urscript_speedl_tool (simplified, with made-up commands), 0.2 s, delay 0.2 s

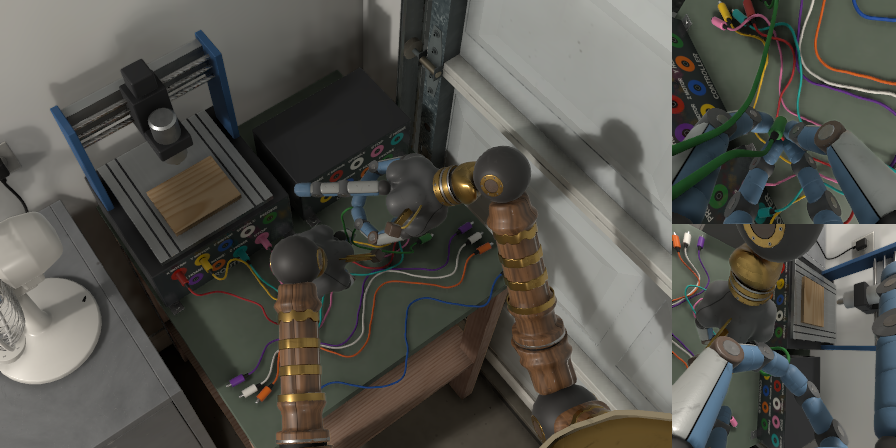R -3 1161 700, -75 63 19, 3 -25 97, 0, tips 0 -7 164, 129 0 171, 0 8 164, -115 0 177. L -50 1385 714, 17 88 44, 75 17 -63, 6, tips 0 12 180, 28 -2 180, 0 -14 179, -12 0 180. Base. Camera 2301, -3 87 50, 100 3 0

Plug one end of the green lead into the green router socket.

right: speedl(in_tool([0.000, 0.000, 0.000, 0.00, 0.00, 0.00]), a=5)
right: rq_move(255)
right: set_thumb([0.000, 0.000, 0.000])
right: set_index([0.000, 0.000, 0.000])
right: set_middle([0.000, 0.000, 0.000])
right: set_ring([0.000, 0.000, 0.000])
left: speedl(in_tool([0.000, 0.000, 0.000, 0.00, 0.00, 0.00]), a=5)
left: rq_move(255)
left: set_thumb([0.000, -0.018, 0.003])
left: set_index([0.000, 0.000, 0.000])
left: set_middle([-0.002, 0.021, 0.006])
left: set_ring([0.015, 0.003, -0.002])
set_base([0.000, 0.000, 0.00])
